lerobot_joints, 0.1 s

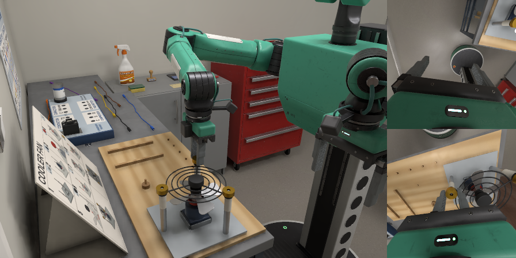R joints 101 17 -98 94 -80 84 80, 564 11 158, 1 0 -100, 5 100 0, 29. L joints 112 73 -90 123 107 -104 52, 436 356 264, 0 0 -100, 0 -100 0, 110. Torso joints 619. Base. Camera 903 649 605, -41 -80 -44, -89 45 1
{"right_j1.pos": 101.4, "right_j2.pos": 16.5, "right_j3.pos": -98.4, "right_j4.pos": 94.4, "right_j5.pos": -80.2, "right_j6.pos": 83.8, "right_j7.pos": 79.7, "right_grip.pos": 26, "left_j1.pos": 111.8, "left_j2.pos": 72.8, "left_j3.pos": -89.9, "left_j4.pos": 123.0, "left_j5.pos": 107.1, "left_j6.pos": -103.7, "left_j7.pos": 52.2, "left_grip.pos": 100, "t1.pos": 619.1, "forward.pos": 0.0, "left.pos": 0.0, "turn_left.pos": 0.0}

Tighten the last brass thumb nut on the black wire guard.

{"right_j1.pos": 102.9, "right_j2.pos": 16.3, "right_j3.pos": -100.4, "right_j4.pos": 94.2, "right_j5.pos": -78.3, "right_j6.pos": 82.1, "right_j7.pos": 107.2, "right_grip.pos": 0, "left_j1.pos": 111.8, "left_j2.pos": 72.8, "left_j3.pos": -89.9, "left_j4.pos": 123.0, "left_j5.pos": 107.1, "left_j6.pos": -103.7, "left_j7.pos": 52.2, "left_grip.pos": 100, "t1.pos": 619.2, "forward.pos": 0.0, "left.pos": 0.0, "turn_left.pos": 0.0}
